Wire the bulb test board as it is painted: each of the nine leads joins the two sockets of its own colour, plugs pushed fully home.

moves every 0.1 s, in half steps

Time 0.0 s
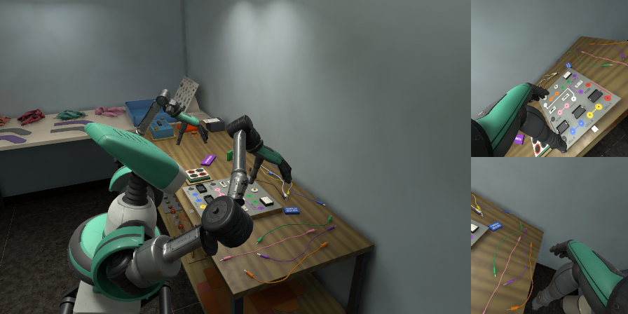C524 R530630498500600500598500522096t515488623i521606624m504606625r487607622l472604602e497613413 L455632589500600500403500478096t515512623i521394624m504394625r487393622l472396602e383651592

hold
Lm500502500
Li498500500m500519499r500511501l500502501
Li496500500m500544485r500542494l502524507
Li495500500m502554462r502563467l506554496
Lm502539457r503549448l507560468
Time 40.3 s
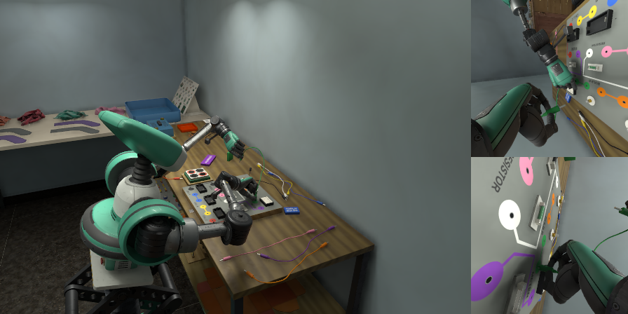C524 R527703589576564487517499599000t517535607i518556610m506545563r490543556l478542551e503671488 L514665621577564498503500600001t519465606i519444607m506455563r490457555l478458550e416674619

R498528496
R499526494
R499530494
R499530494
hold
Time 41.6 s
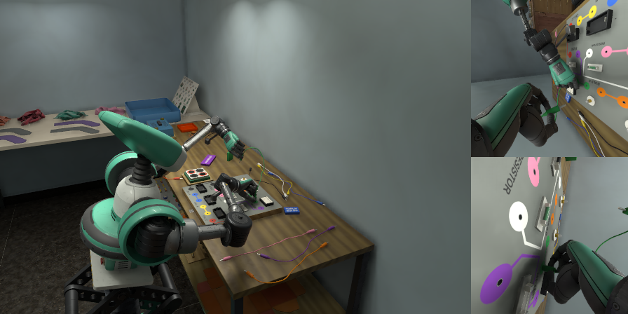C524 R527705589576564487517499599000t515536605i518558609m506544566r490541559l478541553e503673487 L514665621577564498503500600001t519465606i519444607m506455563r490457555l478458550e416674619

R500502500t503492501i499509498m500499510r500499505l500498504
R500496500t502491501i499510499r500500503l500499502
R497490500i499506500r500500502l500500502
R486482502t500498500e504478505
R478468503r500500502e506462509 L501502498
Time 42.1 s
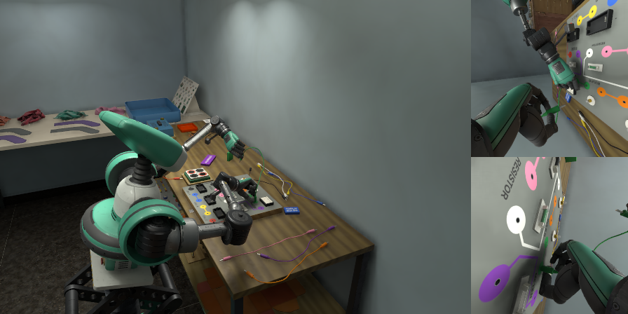C524 R525703589576564487517500599013t518527606i517567607m506543574r490540564l478540558e503671488 L514665621577564498503500600001t519465606i519444607m506455563r490457555l478458550e416674619

R475444504r500500502l500500501e506458509 L506508489
R478426499500498503500e505470504 L511516478
R489420474501494506500e517480478 L520528463
R501426446500492507500l501499501 L527534450
R508446416501490508500 L535546436
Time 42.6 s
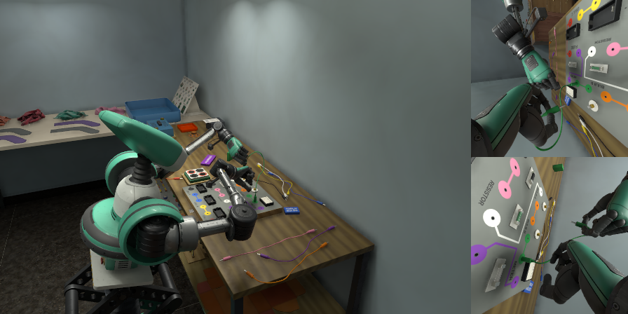C524 R522686583574567491513500599013t518527606i517567607m506543574r490540566l479539559e507663484 L519671613577564498503500600001t519465606i519444607m506455563r490457555l478458550e416677618

R511466398502488511500 L538554433
R513478390500486513500 L535568441
R511480388499486512500e527502380 L525576454
R509480389499486512500e517498380 L514578471
R507480390499488512500e507498380 L505572486
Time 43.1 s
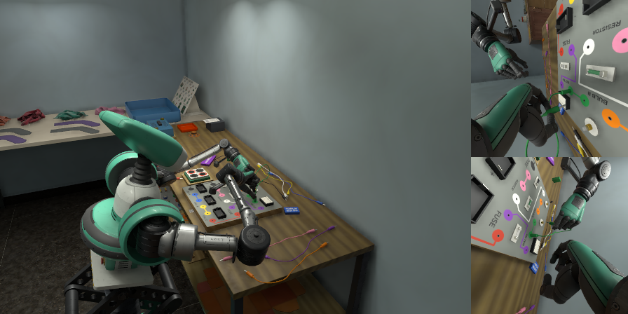C524 R524680558568573500501500600013t517527606i517567607m506543574r490540566l479539560e515664456 L526687601576564498503500600001t519465606i519444607m506455563r490457555l478458550e417686613

R510482390499488514500e496498379 L501558498
R510482390498488513500e487494378 L500540500
R510480390498486513500 L500520500
R509480389498486513500 L498508499
R509480389498486513500
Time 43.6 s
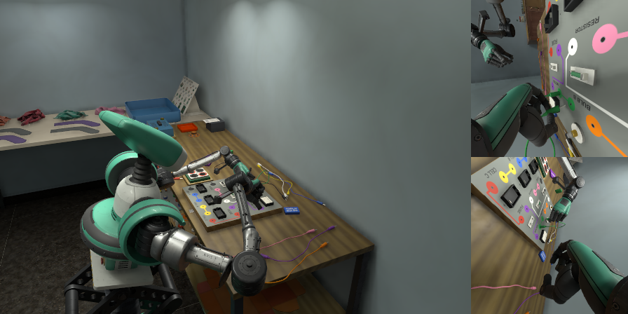C524 R526675530560580507489500599013t517527606i517567607m506543574r490540566l479539560e511663425 L526697601577564498503500600001t519465606i519444607m506455563r490457555l478458550e415689612

R510480390498488513500
R510480390498488513500
R510480390498486513500
R510480390496486512500
R510480390496486512500
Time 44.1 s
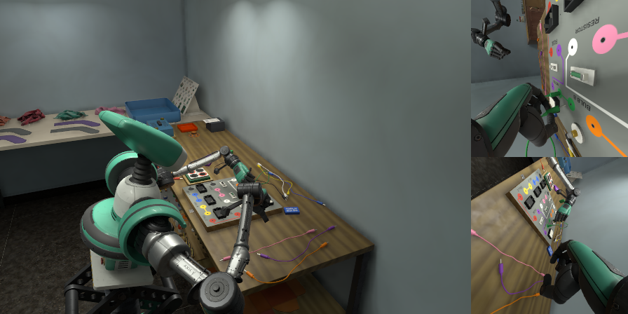C524 R528670500549586512476500597013t517527606i517567607m506543574r490540566l479539560e494656398 L526697601577564498503500600001t519465606i519444607m506455563r490457555l478458550e415689612

R510478390496488512500
R509480392496488512500
R509482399497490510500
R509484412497492508500
R507486430
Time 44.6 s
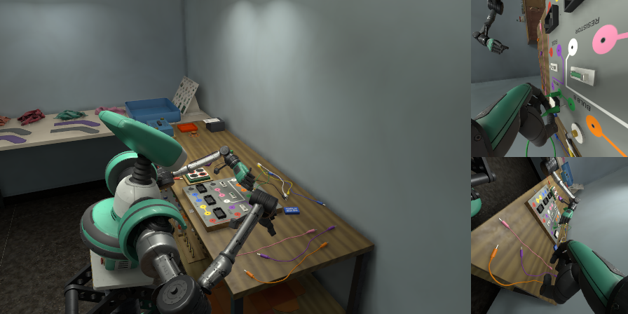C524 R530665475541590514467500594013t517527606i517567607m506543574r490540566l479539560e474647384 L526697601577564498503500600001t519465606i519444607m506455563r490457555l478458550e415689612

R504492451e470492487
R502496474e485500494
hold
hold
hold
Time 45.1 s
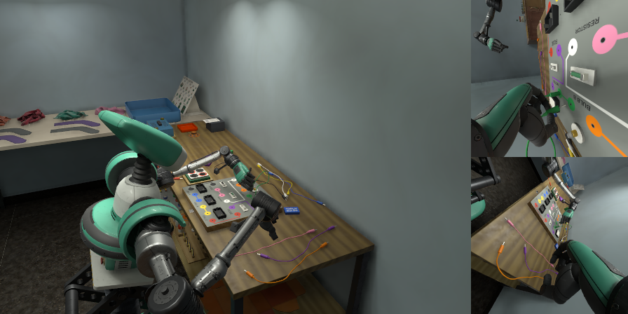C524 R530664471541590514467500594013t517527606i517567607m506543574r490540566l479539560e470645383 L526697601577564498503500600001t519465606i519444607m506455563r490457555l478458550e415689612

hold
hold
Lt500493497
hold
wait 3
L502508501
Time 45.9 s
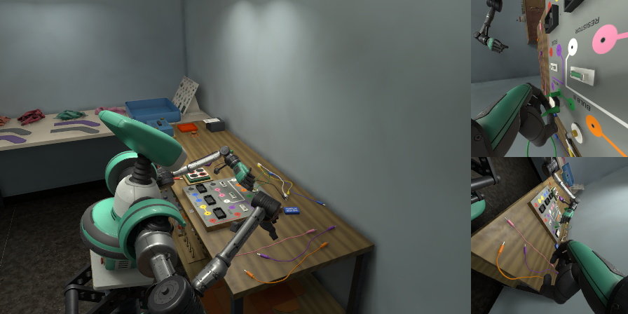C524 R530664471541590514467500594013t517527606i517567607m506543574r490540566l479539560e470645383 L526697601577564498503500600001t519465606i519444607m506455563r490457555l478458550e415689612

L502516501
L502516501
L499510502
L499508502
L500508500
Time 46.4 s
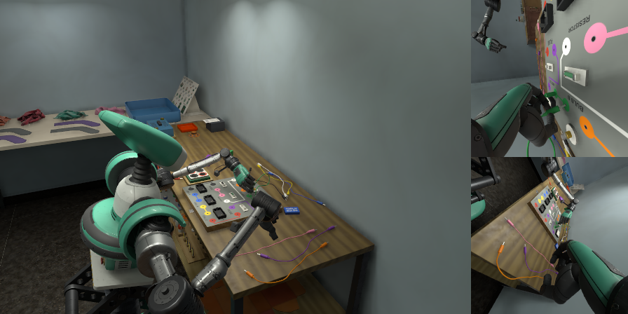C524 R530664471541590514467500594013t517527606i517567607m506543574r490540566l479539560e470645383 L526700601577564498503500600001t519465606i519444607m506455563r490457555l478458550e415690611

L500506500
hold
hold
hold
hold
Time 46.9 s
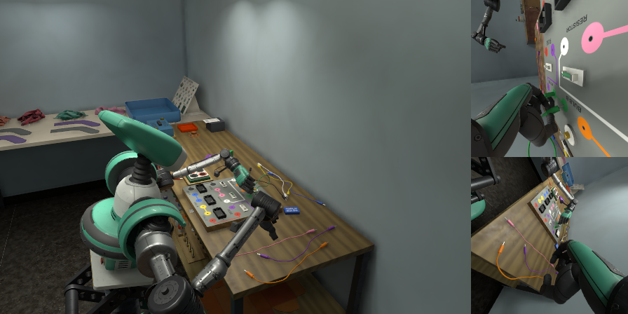C524 R530664471541590514467500594013t517527606i517567607m506543574r490540566l479539560e470645383 L526701601577564498502500600001t519465606i519444607m506455563r490457555l478458550e414691611

hold
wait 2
L496500499
L491500498
L488500499
L488500499t501491495i502509494
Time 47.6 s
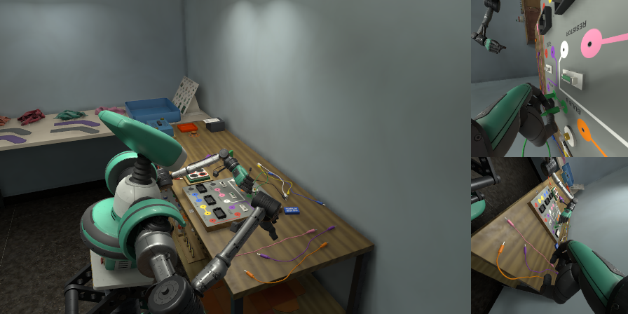C524 R530664471541590514467500594013t517527606i517567607m506543574r490540566l479539560e470645383 L524701601577564498502500600001t519465606i519444608m506455563r490457555l478458550e413691611

L488502499t501489494i503511493
L489502502t501487493i503513491
L492506501t501485492i503514490
L496510502t502484491i504516489
L499516502t502483490i504517488
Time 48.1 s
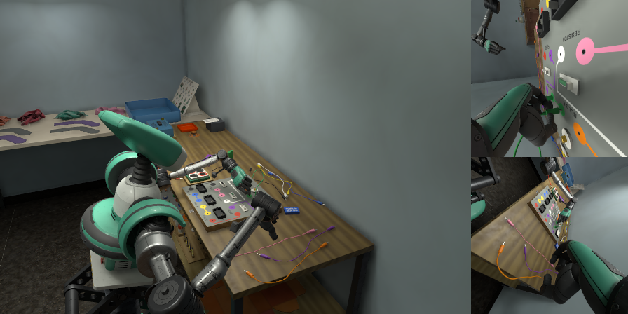C524 R530664471541590514467500595013t517527606i517567607m506543574r490540566l479539560e470645383 L523702601577564498502500600001t518465606i518443608m506455563r490457555l478458550e411691612

L500516503
L499520504
L501522506
L500522507
R502500501 L500524507
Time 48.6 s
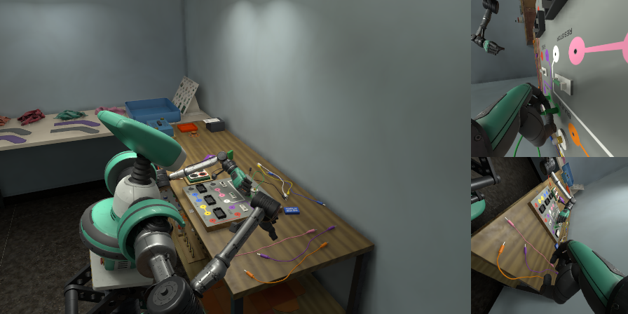C524 R530664470541590514467500595013t517527606i517567607m506543574r490540566l479539560e470645383 L523704601577563498502500600000t517464605i518443608m506455563r490457555l478458550e411692611

L501524506
hold
hold
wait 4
R503512512499502504500 L500514503t502492496i502510495
R506524522497506508500 L500508503t501500500i500501500
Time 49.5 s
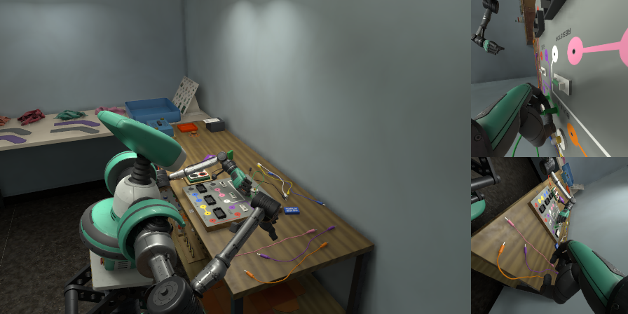C524 R530665471540591514468500595013t517527606i517567607m506543574r490540566l479539560e470646383 L523705602577564498502500600000t516464604i518442608m506455563r490457555l478458550e411692611

R506532529495512514500 L500506503t500501500i500499500
R506530529496518519500 L502502501t500502501i500498500
R504532528495522524500 L501496498t500503501i500498500
R504536528494526528500 L498492499t500504501i500498499
R506538529496526529500 L487482500t500507500i499493499m500501504r500501504l500501503
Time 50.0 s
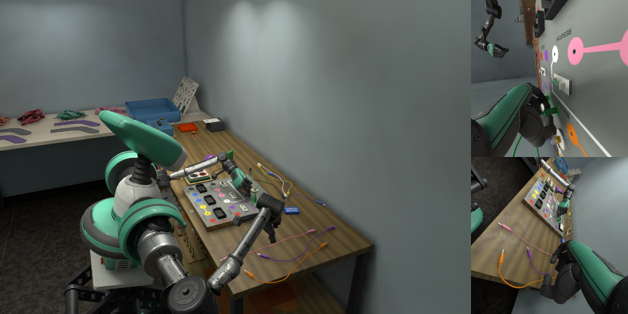C524 R531674478524597504484500599013t517527606i517567607m506543574r490540566l479539560e480650387 L523704602577564498502500600005t516467605i518439608m506455563r490457555l478458550e410692611

R506538529498526529500 L477468500t501505501i499494500m500502507
R504536528498526529500 L476442499500498503500m500502508r500502506l501502506e483476520
R503538530500526530500 L478420499500494507500t501501501m500500506r500501504l500501503
R504538528501526528500 L483402500499484514500m500500504r500500504
R506538529504526528500 L480396500498474519500r500500502l500500502
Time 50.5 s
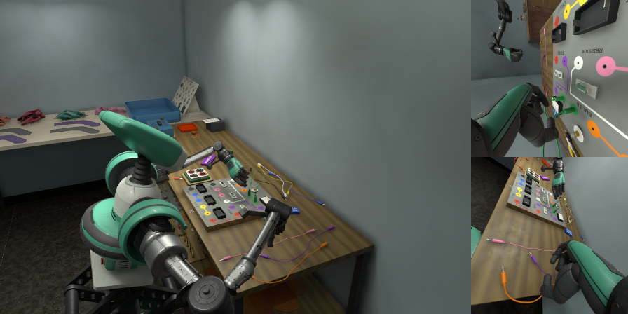C524 R531683484500600500505500600013t517527606i517567607m506543574r490540566l479539560e488656393 L518691602574567501499500600012t517473606i517433608m506457572r490459562l478460556e408686616

R504538528504526528500 L453414500498470523500r500500502
R504538528506526529500 L421438498498470523500m500500501r500500502
R504538528507526528500 L403456499495472524500r500500502l501500502
R503538530508526526500 L397462500493472522500r500501501
R504538528510526527500 L397466500490470523500
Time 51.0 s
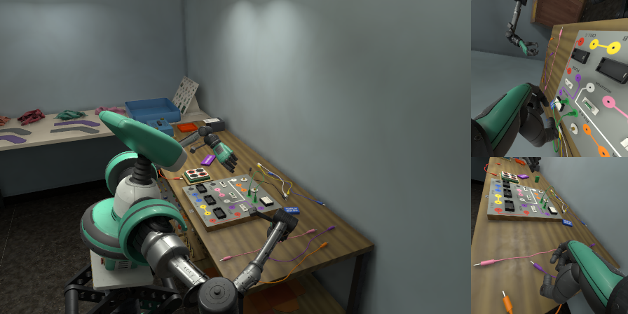C524 R531694493474596508530500595013t517527606i517567607m506543574r490540566l479539560e492660397 L497673603556581517471500596013t517473606i517433608m506457574r490459566l479460559e395674621

R504540525510524527500 L398466499490472523500l500501501e401432505
R503544522510522523500 L407468497492476521500e411434498
R502548521510520517500 L418470496492480517500e442474491
R502550517506512512500 L437478497493486512500
R503542510 L454486501
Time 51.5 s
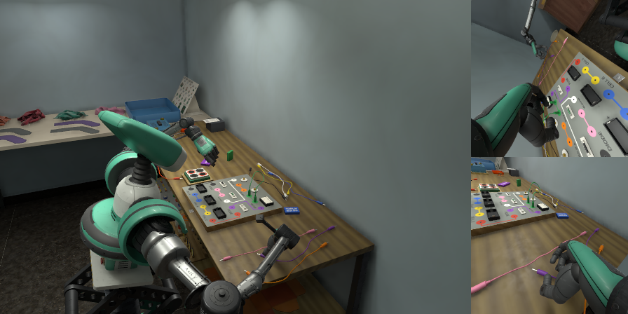C524 R531705499459588522546500589013t517527606i517567607m506543574r490540566l479539560e493664398 L474665603539590521452500588013t517473606i517433608m506457574r490460566l479461560e378666621

R501524506 L475494504
R500508500
hold
hold
R500500500
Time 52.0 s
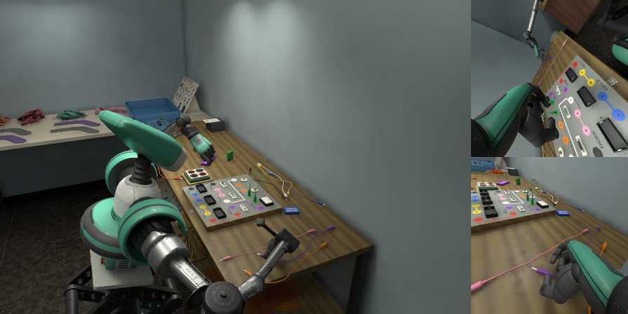C524 R531708500458588522546500589013t517527606i517567607m506543574r490540566l479539560e493665399 L471665603538590520452500588013t517473606i517433608m506457574r490460566l479461560e378669620

L500500500
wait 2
R496510502
R494520505500502500500
R492528507
R495528506
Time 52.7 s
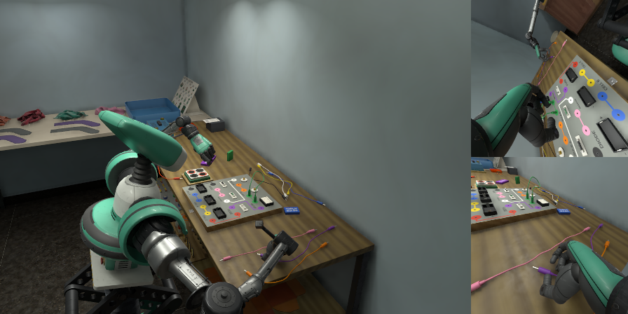C524 R531712500458588522547500588013t517527606i517567607m506543574r490540566l479539560e493666399 L471665603538590520452500588013t517473606i517433608m506457574r490460566l479461560e378669620

R496524505
R499518502
R500516500
R500514500
R500508500
